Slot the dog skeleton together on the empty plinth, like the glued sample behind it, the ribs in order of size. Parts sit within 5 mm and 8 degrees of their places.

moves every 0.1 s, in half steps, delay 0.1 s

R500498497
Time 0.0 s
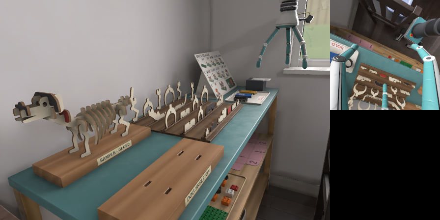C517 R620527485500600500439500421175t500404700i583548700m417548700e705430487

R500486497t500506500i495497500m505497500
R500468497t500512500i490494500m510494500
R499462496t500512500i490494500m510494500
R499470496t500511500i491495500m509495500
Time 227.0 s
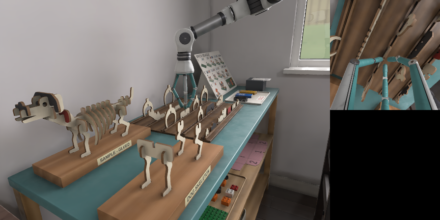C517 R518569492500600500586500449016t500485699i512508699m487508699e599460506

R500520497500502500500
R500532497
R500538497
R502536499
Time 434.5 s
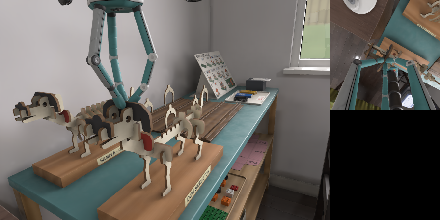C517 R482522342500600499554501584003t500491700i506505700m494505700e523458422

hold
hold
R502496499
R502494499
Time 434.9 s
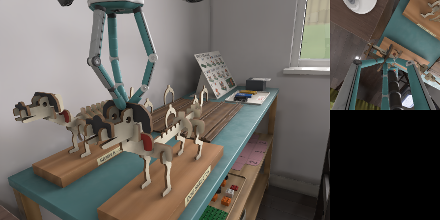C517 R482523342500600499554501584003t500491700i506505700m494505700e523458422

R502492499
hold
R503494498
hold
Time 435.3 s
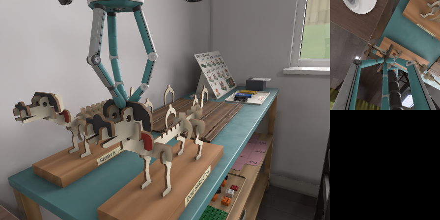C517 R482522342500600499554501584003t500491700i506505700m494505700e523458422

hold
hold
hold
Rt500502500i500498499m500498499
R504498499t500501500i500499500m500499500
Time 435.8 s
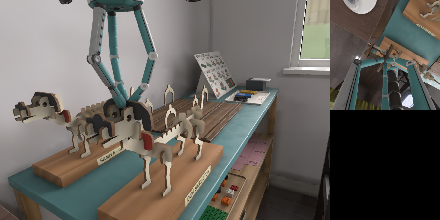C517 R482522342500600499554501584003t500491700i506505700m494505700e523458422

hold
hold
R502500499
hold
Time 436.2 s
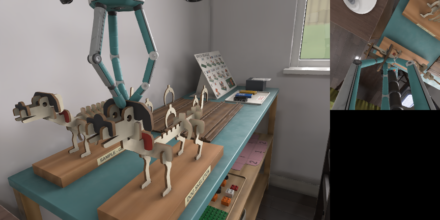C517 R482522342500600499554501584005t500489700i506505700m494505700e523458422

hold
hold
Rt500499500
hold
Rt500499500
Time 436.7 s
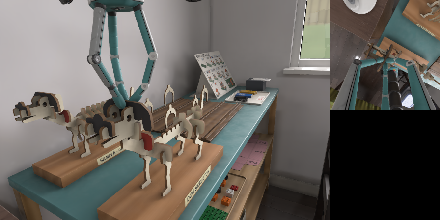C517 R482522342500600499554501584005t500489700i506505700m494505700e523458422

Rt500499500
hold
Rt500499500
hold
Rt500499500
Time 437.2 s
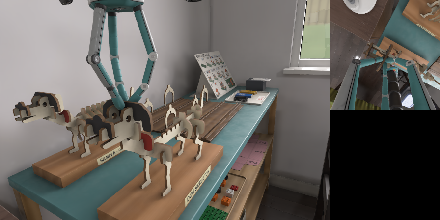C517 R482522342500600499554501584007t500486701i506504700m494504700e523458422

hold
Rt500499500
hold
Rt500499500
hold
Rt500499500
Rt500487499
R504498499
R506496501t500490499
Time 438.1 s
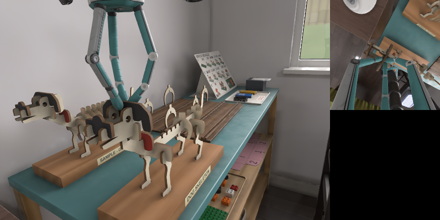C517 R482522342500600499554501584010t500480701i506504700m494504700e523458422

R506490501
R503484500
R502474499
R502468499t500501500
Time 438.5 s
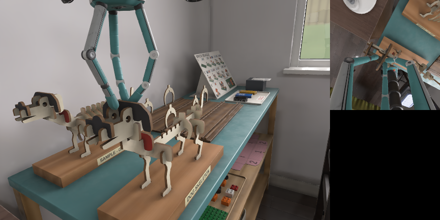C517 R482521343500600499554501584017t500470700i506504700m494504700e523457422

R503472498
hold
hold
hold
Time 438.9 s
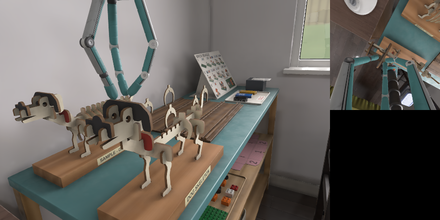C517 R482517343500600499554501584016t500471700i506504700m494504700e523455422

hold
Rt500478501i512506499m489506499
Rt500474502i517510502m483509502
Rt500473501i523513505m477513505
Rt500473499i523513504m477513504
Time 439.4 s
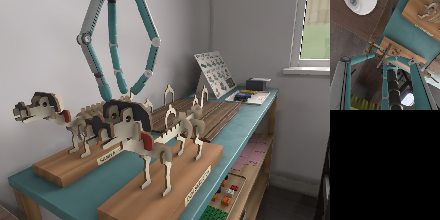C517 R482517343500600499554501584044t500452701i516509700m484509700e523455422

Rt500473497i523513502m477513502
Rt500473495i523514500m476514500
Rt500477495i523514499m476514499
Rt500483496i524514497m476514497
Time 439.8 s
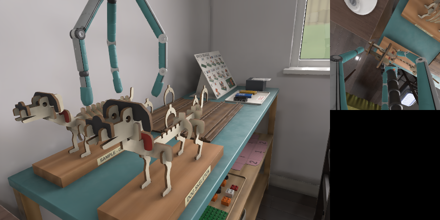C517 R482517343500600499554501584114t500417698i547527704m454527705e523455422

Rt500487497i524513495m476514495
Rt500489497i523513493m477514493
Rt500490497i523513491m477513491
Rt500491497i523513489m480512491
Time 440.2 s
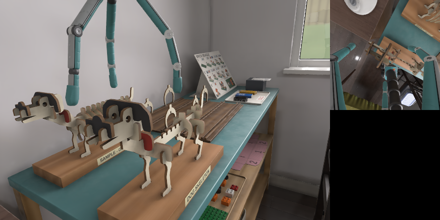C517 R482517343500600499554501584175t500395693i578545699m422545700e523455422

Rt500492497i518510491m485508493
Rt500492497i512507494m490506495
R502500499500502500500t500493498i508505497m492504497
R503504498504514499500t500493497i507504496m493504497
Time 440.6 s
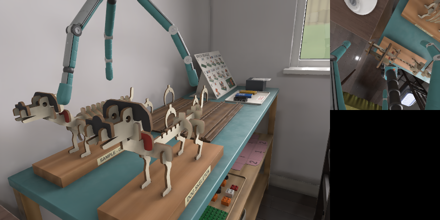C517 R482517343500600499554501584175t500384689i602559688m400558690e523455422

R504510499507528500500t500494498i507504496m494503497
R504516499510538500500i507504495m497502498
R506522501512544499500i505503497
R507528502512546499500
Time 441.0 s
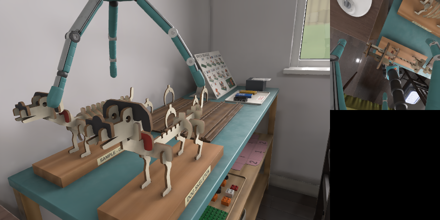C517 R482518343501600501563499577175t500375686i612564683m392562686e523455421

R508534504512546499500
R509538506513546500500
R508542507513546500500
R509546508513546500500
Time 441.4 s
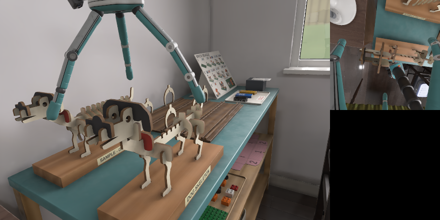C517 R483524345502600507581494559175t500375686i615566681m392562686e522457418

R509550508512546499500
R510554510512546499500
R510556510512548499500
R510558510513548500500
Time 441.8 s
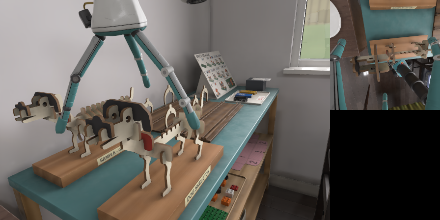C517 R484532347505599513593490536175t500375686i615566681m392562686e522461416

R511560512513546500500
R511564514514546499500
R511562514512544499500
R509546508509532498500
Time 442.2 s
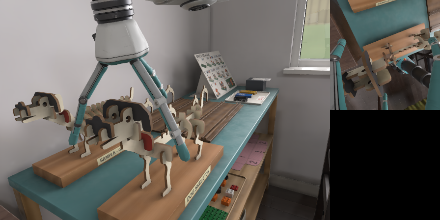C517 R486541349510598518599488510175t500375686i615566681m392562686e523466414

hold
hold
hold
hold
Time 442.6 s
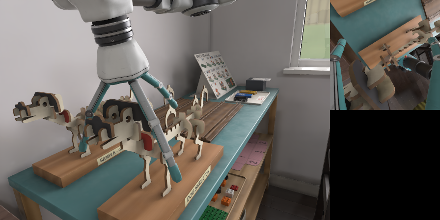C517 R487547351513597520599488496175t500375686i615566681m392562686e523469412

R502510499495500504500
R502522499492502506500
R502530499490502507500
R502528499490502507500
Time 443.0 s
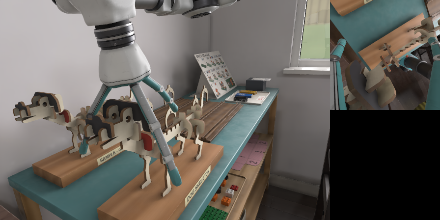C517 R487549350511598518599489496175t500375686i615566681m392562686e523470414

R500522497492500506500
R502516496t500501499
R502510499
R502504499
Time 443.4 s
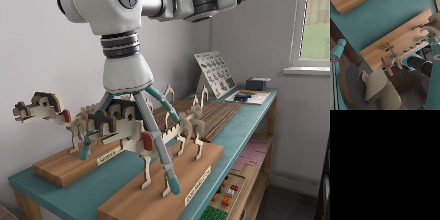C517 R487553350509599514600492496175t500376686i615566681m392562686e524472417

Rt500499500
hold
hold
R497500490502500499500
R490502480503500498500
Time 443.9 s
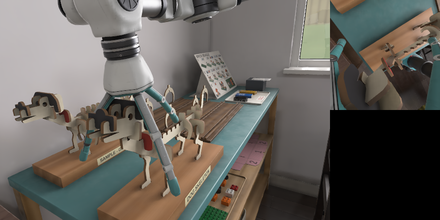C517 R487554350509599514600492496175t500375686i615566681m392562686e524473418

R485504471508500497500
R482506466509500496500
R482506466511500494500
R484506469509500496500
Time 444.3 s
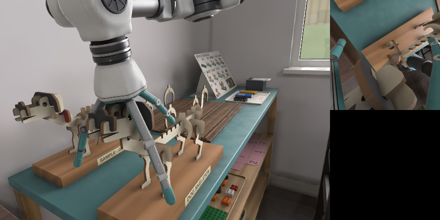C517 R484555346511598517599490495175t500375686i615566681m392562686e524473410

R486504475
R490502480504500499500
R494500485
R495498486
